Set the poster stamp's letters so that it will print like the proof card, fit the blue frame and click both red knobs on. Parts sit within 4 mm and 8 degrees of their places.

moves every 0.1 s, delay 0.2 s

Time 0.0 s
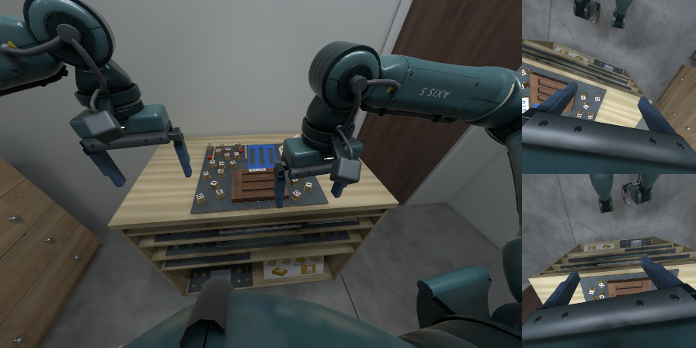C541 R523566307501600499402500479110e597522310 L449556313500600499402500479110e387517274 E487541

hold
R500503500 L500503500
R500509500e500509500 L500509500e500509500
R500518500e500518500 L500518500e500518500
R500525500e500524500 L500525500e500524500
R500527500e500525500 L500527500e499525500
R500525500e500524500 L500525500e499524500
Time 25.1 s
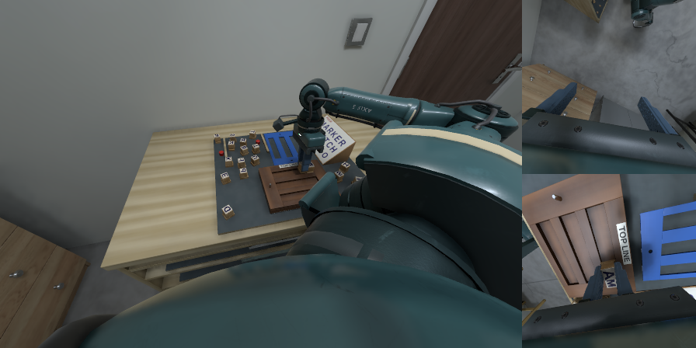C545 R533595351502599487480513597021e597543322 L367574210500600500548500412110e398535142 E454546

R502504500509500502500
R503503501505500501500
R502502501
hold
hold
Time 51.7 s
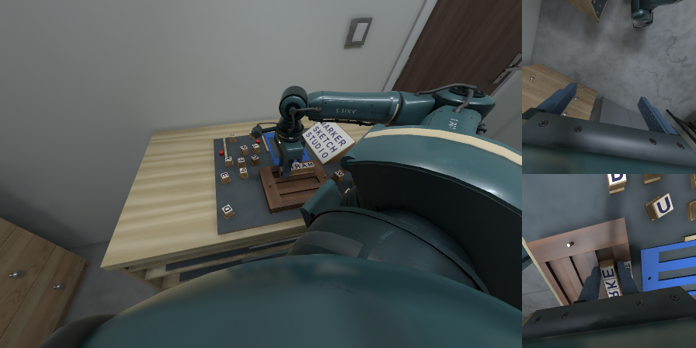C545 R518597348499600499480501598035e591539330 L367574210500600500548500412110e397535142 E454546

R498482501500502500500
R492485507500508500500
R485492515500516500500
R474497526500528500500
R465499535500537500500e463485528 Le500500501
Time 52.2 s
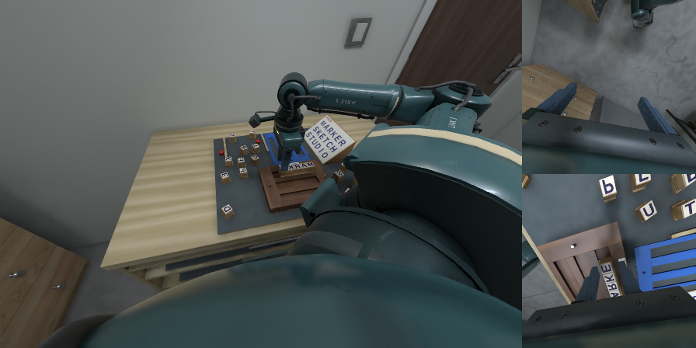C545 R516590350499600499488501599036e589538331 L367574210500600500548500412110e397535142 E454546

R459500540500542500500
R458499542500545500500
R458502541500545500500
R460504540501542500500
R468508532501534500500
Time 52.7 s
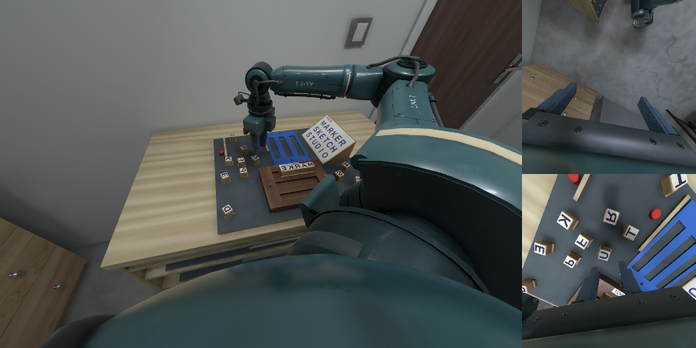C545 R497590369500600499555501583036e570531345 L367574210500600500548500412110e397535142 E454546

R477511522500524501500e471498508
R488510512500513501500e486498503
R496505505501505501500
R500502501
hold
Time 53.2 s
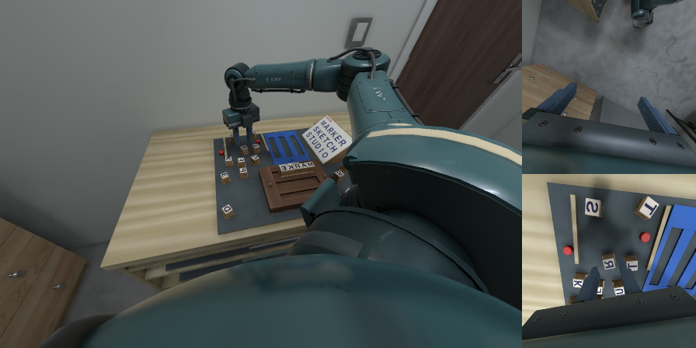C545 R484594382500600499586500550036e552528351 L367574210500600500548500412110e398535142 E454546

hold
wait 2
R500507500
R500513500
R500517500500500499500
R500516500
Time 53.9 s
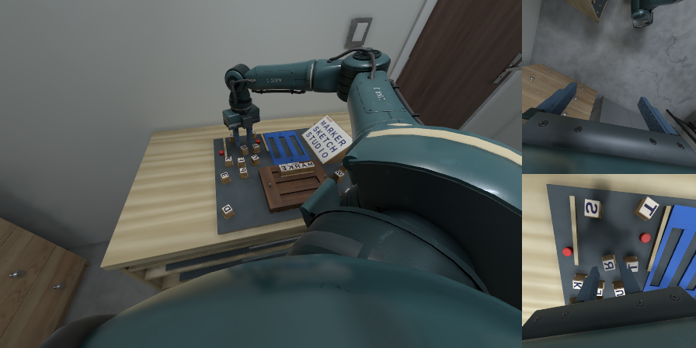C545 R484594382499600500587501550036e552529351 L367574210500600500548500412110e397535142 E454546

R500512500
R500508500
hold
hold
hold
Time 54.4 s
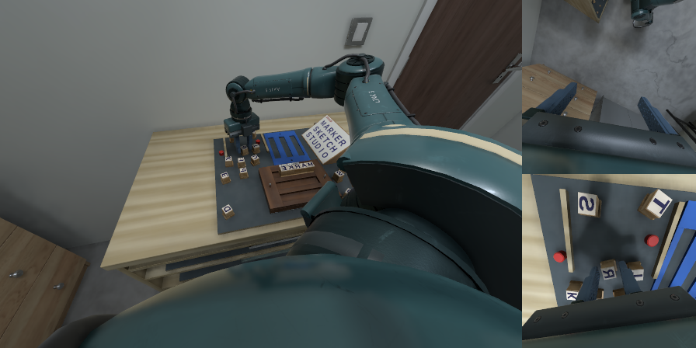C545 R484602382500600500587500550036e551531352 L367574210500600500548500412110e397535142 E454546

R500500500500500500464
hold
hold
hold
hold
hold
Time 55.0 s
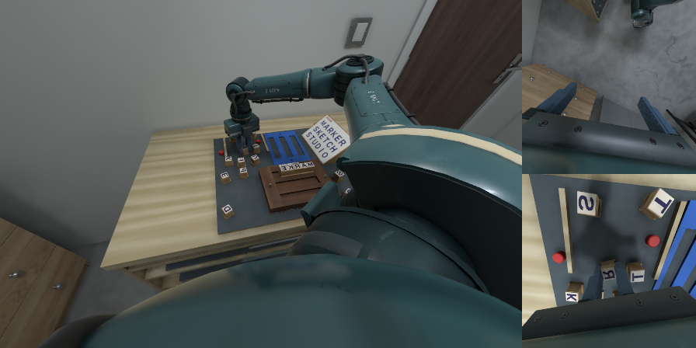C545 R484603382500600500587500550021e551531352 L367574210500600500548500412110e397535142 E454546

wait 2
R500495500
R500490499
R503480496500497501500
R507473491499491501500
R516476479498478501500
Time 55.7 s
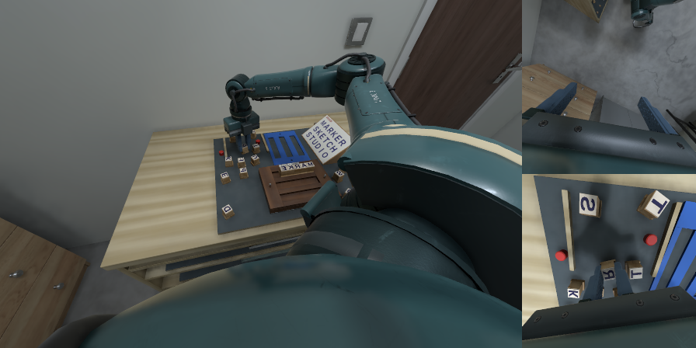C545 R485600382500600500586500550021e551531352 L367574210500600500548500412110e397535142 E454546

R525485467498466502500
R532494459497458502500
R535498454496453502500
R536501452495451501500
R535501454495453500500
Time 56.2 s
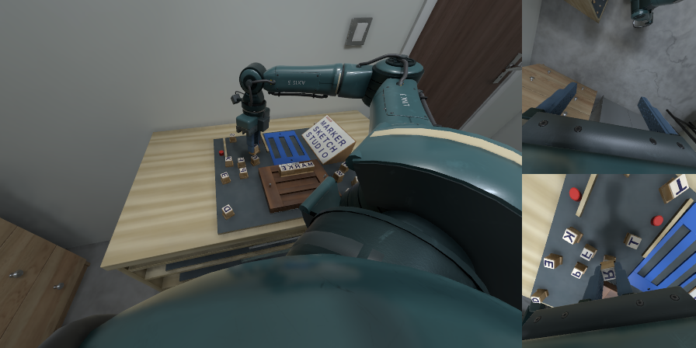C545 R496591367497600496549505587021e566531347 L367574210500600500548500412110e397535142 E454546

R530502462496461499500
R522503472497471499500
R512503484498484499500
R505502493499494500500
R501501499499498500500
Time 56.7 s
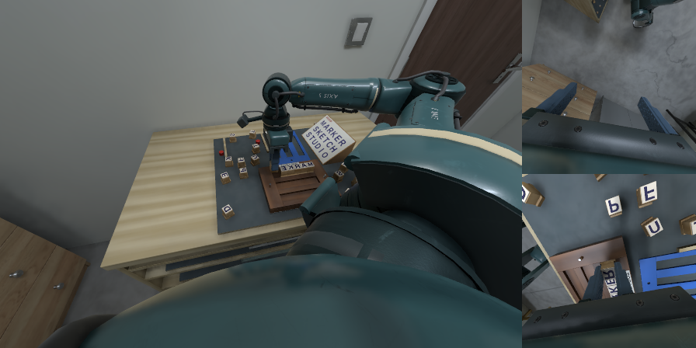C545 R510591348502599489485511598021e582536338 L367574210500600500548500412110e397535142 E454546

R500500500
R500500500
hold
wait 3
R502501501499501500500
R504503501
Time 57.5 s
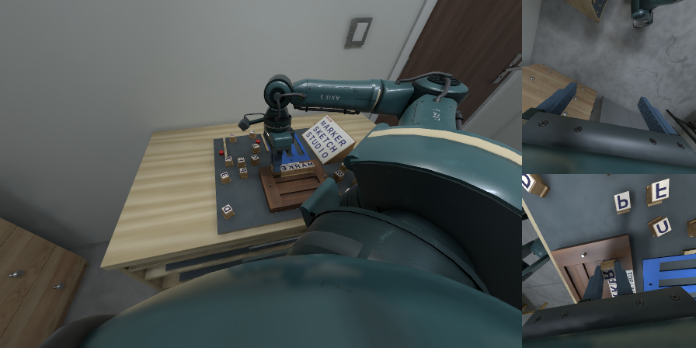C545 R511592346502599488479512597021e583536337 L367574210500600500548500412110e397535142 E454546

R503504501
R501505500
R500506500
R500507501500500501500
R499505502
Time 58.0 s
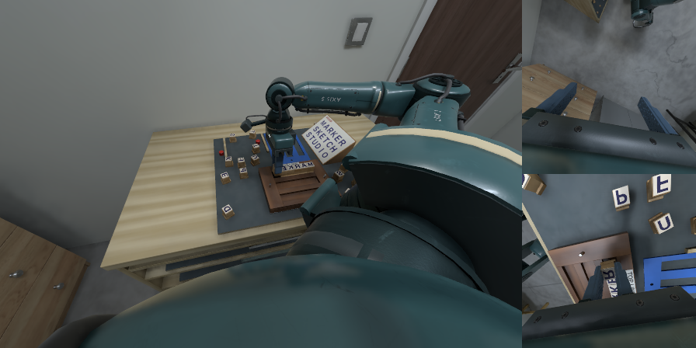C545 R512594346502599487480513597021e584536336 L367574210500600500548500412110e397535142 E454546

R499503502501500500500
R500503501506500501500
R500505500510500502500
R500505500509500502500
R500503500505500501500
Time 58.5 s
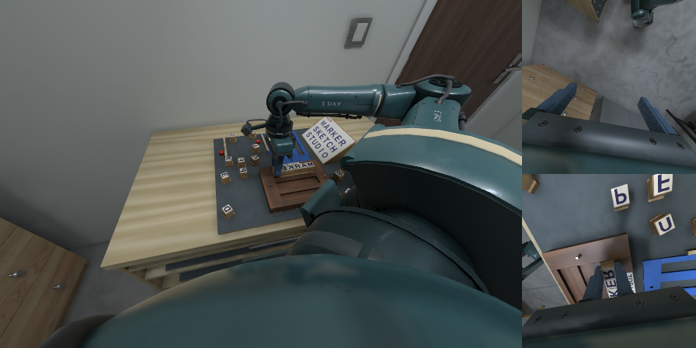C545 R512596347501600492480508598021e584537336 L367574210500600500548500412110e398535142 E454546

hold
hold
R500500501500500500510
hold
hold
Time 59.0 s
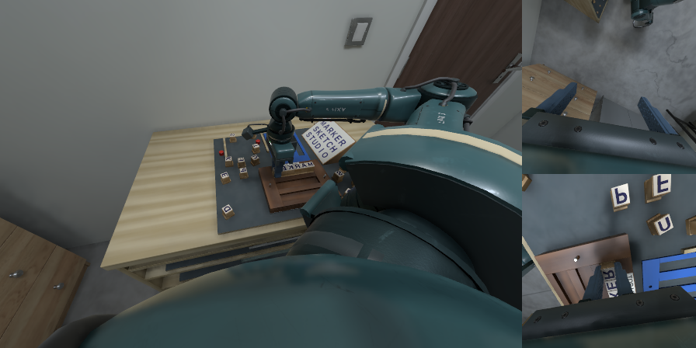C545 R512597347499600499480501598021e586537335 L367574210500600500548500412110e397535142 E454546

hold
hold
hold
R500497499500500500505
R500492499
R500485500500501500500
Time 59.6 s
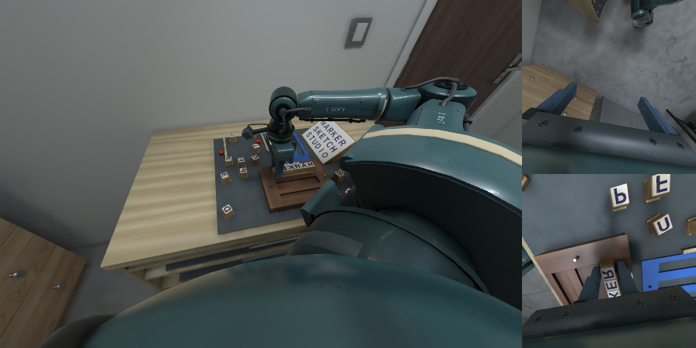C545 R512597347499600499480501598035e586537335 L367574210500600500548500412110e397535142 E454546

R498482503500503500500
R492486512500509500500
R484493522499518500500
R473497536500530500500e470488520
R465499546500539500500e462483524
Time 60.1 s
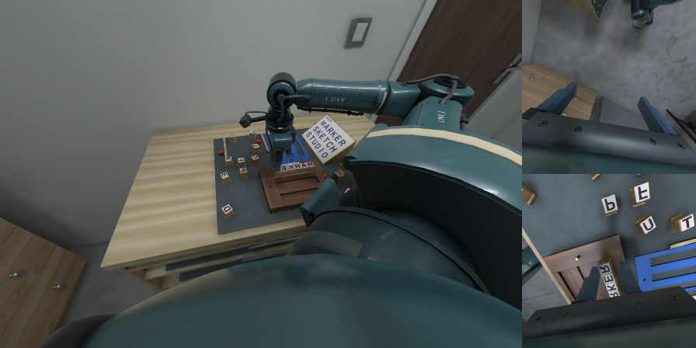C545 R510590350499600499489501599036e585536336 L367574210500600500548500412110e397535142 E454546

R462499552500543500500
R461500553500544500500
R460500553501545500500
R461500553501545500500
R461502552501544500500
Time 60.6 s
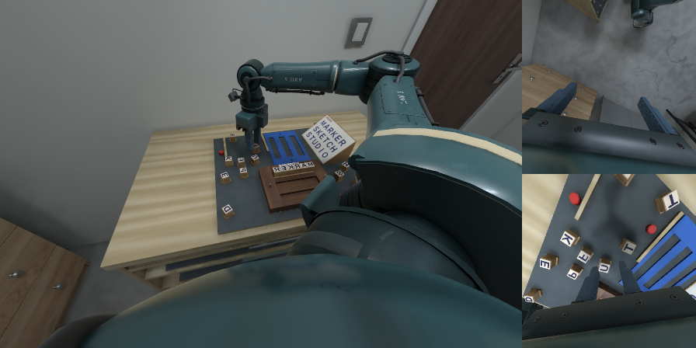C545 R494590372500600499551501586036e564529348 L367574210500600500548500412110e397535142 E454546

R463505550500542500500
R469509541500535501500
R478511530501526501500
R488510517501514500500
R495507507501505500500
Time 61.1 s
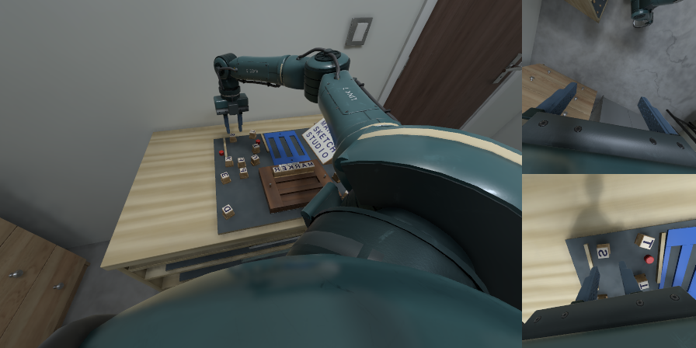C545 R475591398500600499596500528036e534529353 L367574210500600500548500412110e398535142 E454546

R499504502501501500500
R501501501
hold
R500500500500500500500
hold
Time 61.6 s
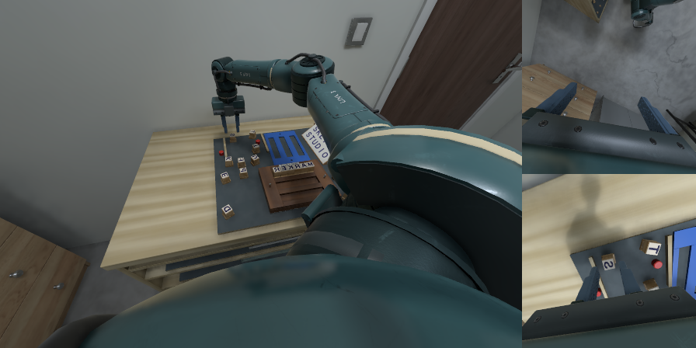C545 R471594403500600500599500515036e527531353 L367574210500600500548500412110e397535142 E454546

hold
R500506501
R500512501
R500516501
R500516500
R500513500
R500508500
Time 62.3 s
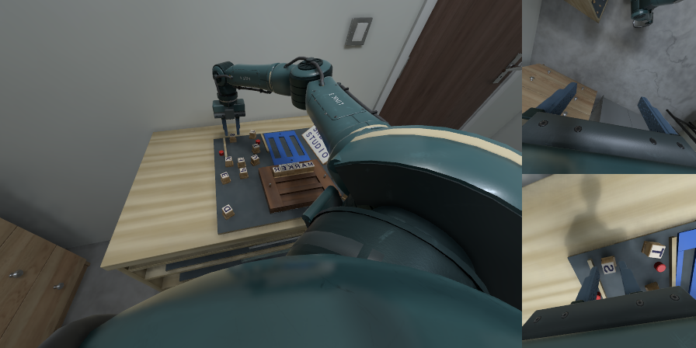C545 R472598403500600500599500515036e527533353 L367574210500600500548500412110e397535142 E454546

hold
hold
R500500500500500500464
hold
hold
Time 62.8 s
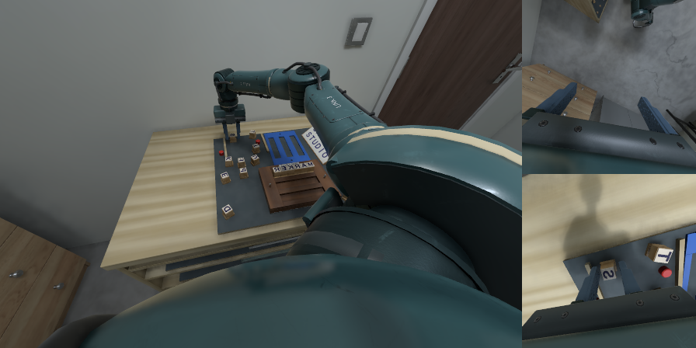C545 R472602403500600500599500515036e526535353 L367574210500600500548500412110e397535142 E454546

hold
hold
hold
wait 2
R503496497500497500500e506493500
R509490492500493500500
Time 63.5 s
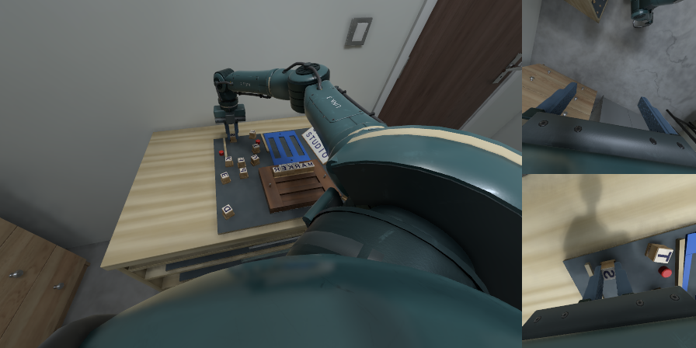C545 R472602403500600500599500515021e526535353 L367574210500600500548500412110e397535142 E454546

R522477481500486501500
R535467471499478502500
R544466463499471502500
R549472457498468502500
R551483455498466501500
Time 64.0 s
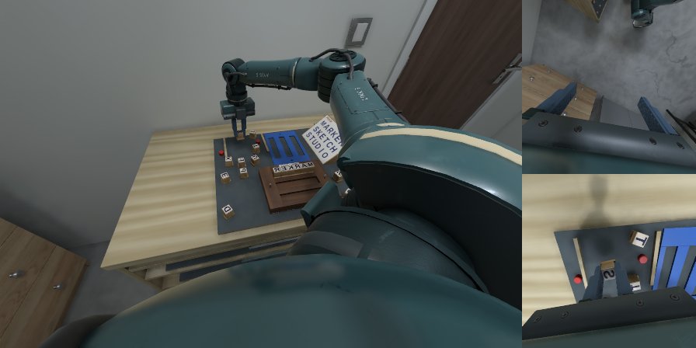C545 R482592394498600500592502539021e542529353 L367574210500600500548500412110e397535142 E454546

R552493455498465501500
R552499455497466501500
R552500455497466500500
R553500455497466500500
R553501455497466500500
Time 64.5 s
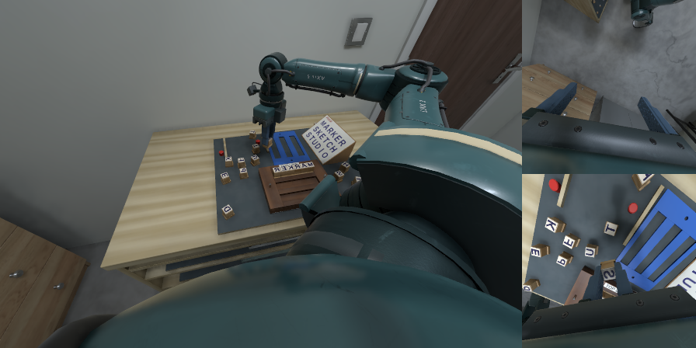C545 R506586372496600496558506581021e575532342 L367574210500600500548500412110e397535142 E454546

R553501455497466500500e541524456
R551501456497467499500e535525455
R542503463497472499500e526517460
R533505472498478499500e521503465
R520510485498487499500e513495478
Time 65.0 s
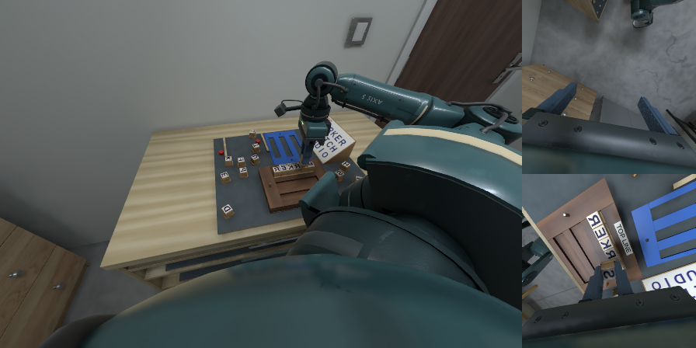C545 R532586349499600490501510600021e598544321 L367573210500600500548500412110e397535142 E454546

R509514494499495499500e507494489
R502512499
R500508500
R500503500
hold
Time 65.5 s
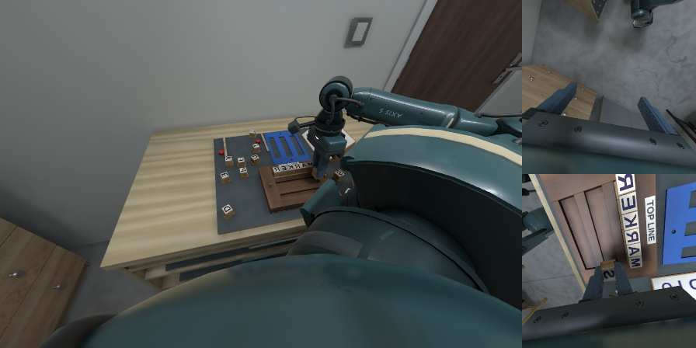C545 R542591341503599488480512597021e605543310 L367574210500600500548500412110e397535142 E454546

hold
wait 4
R498503500499500501500
R497505500498500501500
R498507500
R499507500
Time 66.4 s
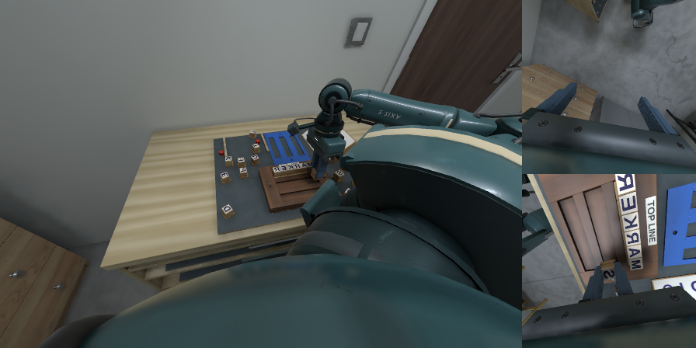C545 R541592341502599488480512597021e605543310 L367574210500600500548500412110e397535142 E454546

R499505501
R500503502501500500500
R500504501506500501500
R501505500511500502500
R502504500509500502500
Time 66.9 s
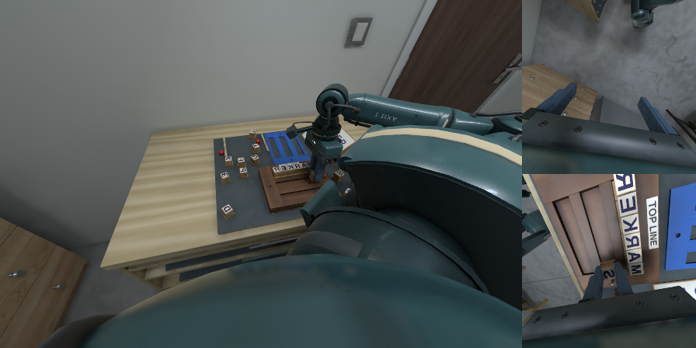C545 R541595341501599487480513597021e604543311 L367574210500600500548500412110e397535142 E454546

R503503501504500501500
hold
R501501501501500500500
hold
hold
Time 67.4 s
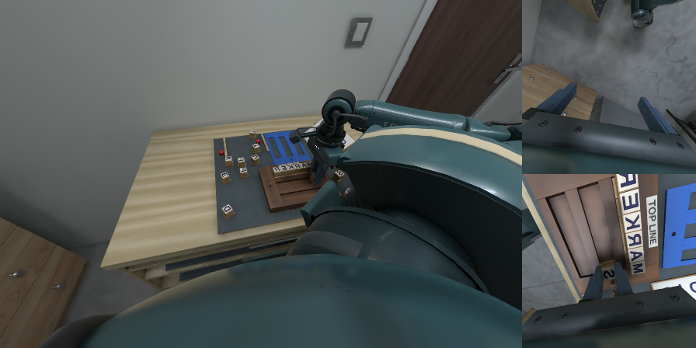C545 R541596341499600498479502598021e607544305 L367574210500600500548500412110e398535142 E454546

R501501501500500500510
hold
hold
hold
hold
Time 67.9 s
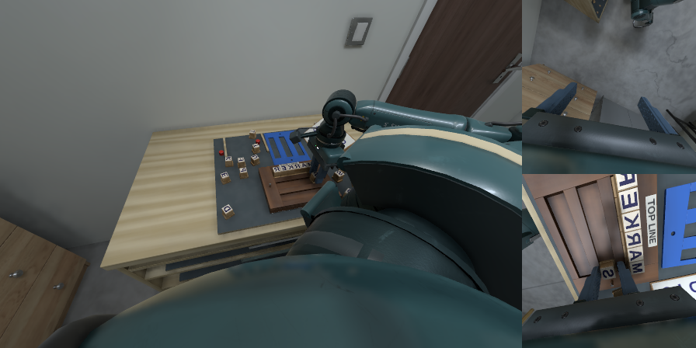C545 R541597341499600498479501598031e607544305 L367573210500600500548500412110e397535142 E454546

hold
R500496500500500500505
R500491499
R499485500e500504501
R496482501500498500500e496504507
R484486506500490500500
R470493511500481500500
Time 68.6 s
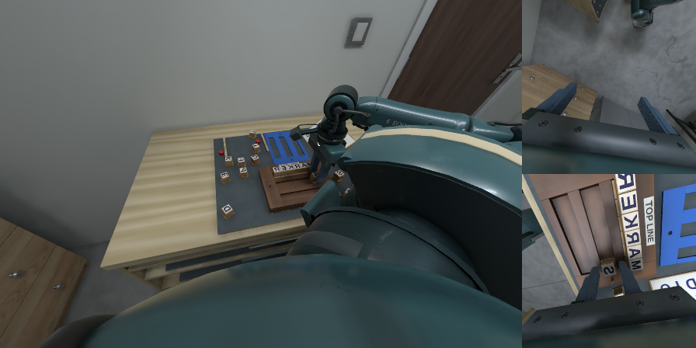C545 R541593341499600498479501598036e607544305 L367574210500600500548500412110e397535142 E454546

R453498516500471499500
R441499519501463499500
R435499522501459500500
R435500522501459501500
R435500522501459501500
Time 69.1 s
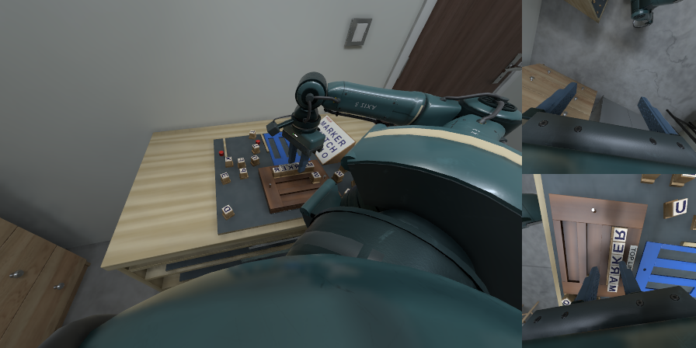C545 R526590346500600498449502586036e594539326 L367574210500600500548500412110e397535142 E454546

R434500522501459500500
R434501522501459501500e437488529
R437503521501460501500e440488521
R448507518501467501500e449495514
R461510514501475501500
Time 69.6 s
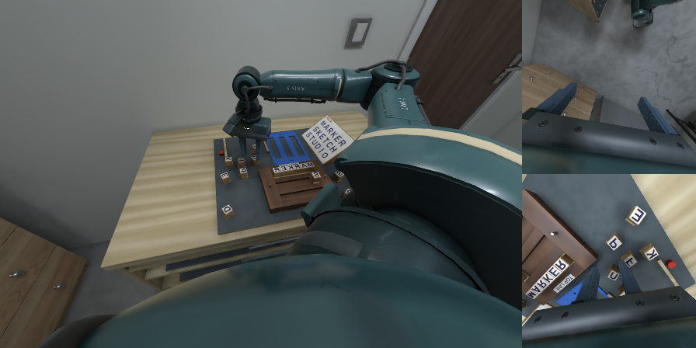C545 R489590359501600499402501522036e563532348 L367574210500600500548500412110e398535142 E454546

R479510509501486501500
R492507504
R499503501
R501501501500500500500
hold
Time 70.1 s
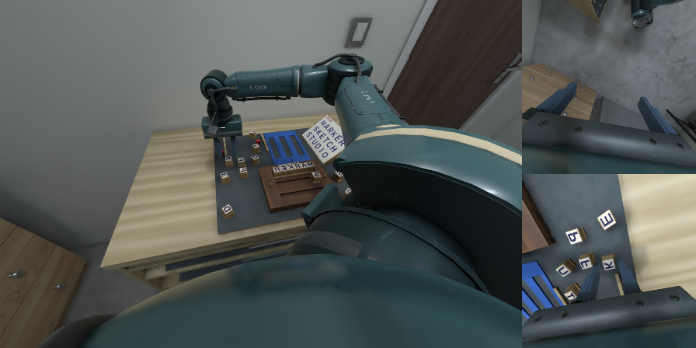C545 R472594365500600500401500483036e545531353 L367574210500600500548500412110e397535142 E454546

hold
hold
R501506500
R501513500500499500500
R501517501
R500516501
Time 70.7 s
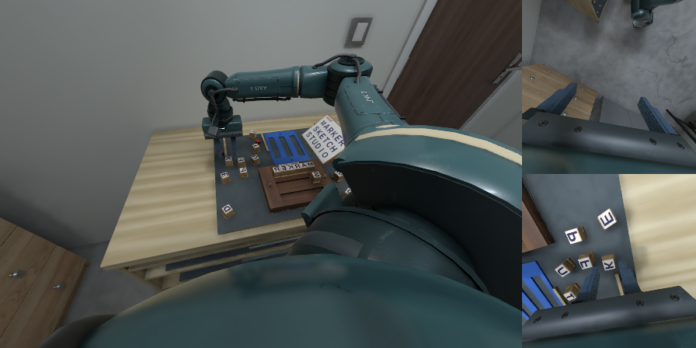C545 R472595365500600500401500483036e545532353 L367574210500600500548500412110e397535142 E454546

R500512500
R499508500
hold
R500501500
R501500500500500500464
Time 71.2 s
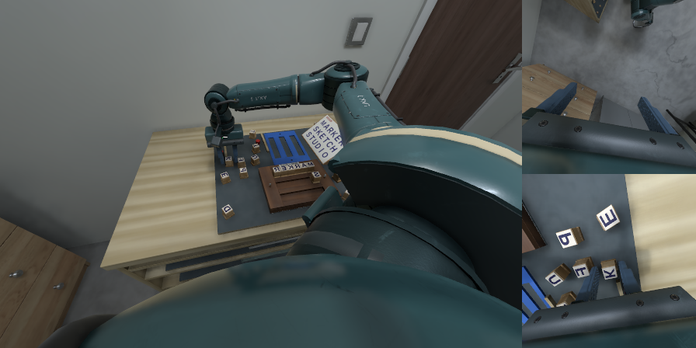C545 R472602365500600500402500482036e545534353 L367573210500600500548500412110e397535142 E454546

hold
R500500500
hold
hold
hold
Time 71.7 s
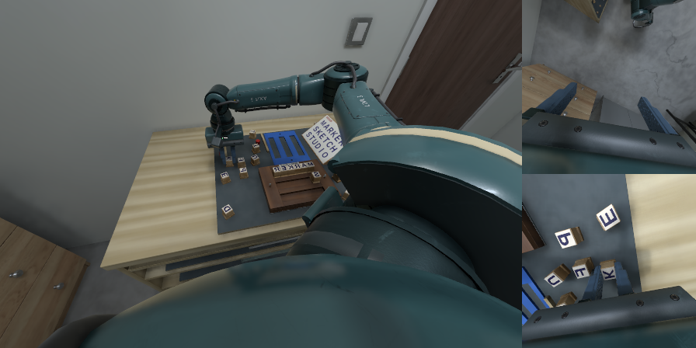C545 R472602366500600500402500482021e545534353 L367574210500600500548500412110e397535142 E454546

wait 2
R500496500
R501490500500501500500
R504478498500503500500
R510468495500507500500
R526466489500518499500
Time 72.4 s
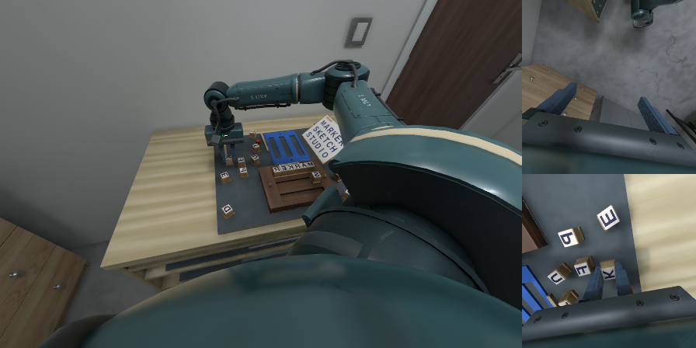C545 R473599365500600500401500484021e545534353 L367574210500600500548500412110e397535142 E454546

R542472484500529497500
R554483480499537497500
R559493477498541497500
R562499475498543497500
R561501475497543497500
